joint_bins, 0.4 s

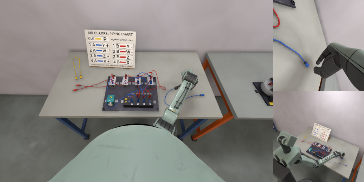R joints 33 28 76 2 -54 -51, 693 -407 65, 8 -56 -83, 99 10 2, 1, tips 20 40 147, 22 70 149, 8 52 88, -14 49 78. Torso joints 703. Base. Head 0 56. Camera 101 0 811, 56 0 -83, 0 -100 0

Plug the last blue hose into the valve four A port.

108 106 116 42 195 167 23 127 124 129 127 132 129 128 129 130 129 128 129 128 128 128 128 128 128
